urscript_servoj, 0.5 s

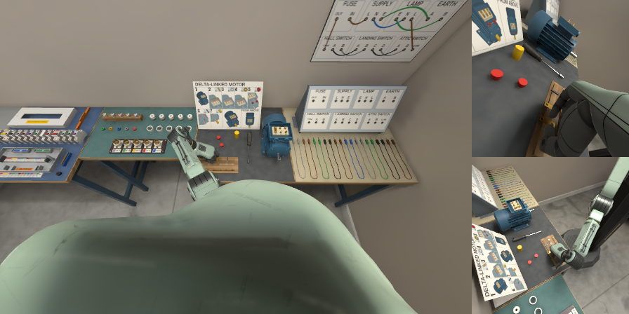R joints -50 31 51 -30 -104 125, 498 324 26, 0 0 -100, 22 -98 0, 6, tips 22 38 129, 24 74 131, 8 52 89, -13 48 79. Torso joints 752. Base. Camera 92 20 914, 46 15 -88, 31 -95 0
servoj([-0.8680, 0.5484, 0.8839, -0.5187, -1.8235, 2.1882])
rq_move(241)
set_thumb([0.022, 0.038, 0.129])
set_index([0.024, 0.074, 0.131])
set_middle([0.008, 0.052, 0.089])
set_ring([-0.013, 0.048, 0.079])
set_torso([0.752])
set_base([0.000, 0.000, 0.0000])

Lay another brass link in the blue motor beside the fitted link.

servoj([-0.8560, 0.5440, 0.8513, -0.5185, -1.7851, 2.1965])
set_thumb([0.023, 0.037, 0.129])
set_index([0.024, 0.074, 0.130])
set_ring([-0.014, 0.048, 0.079])
set_base([0.000, 0.000, 0.0003])
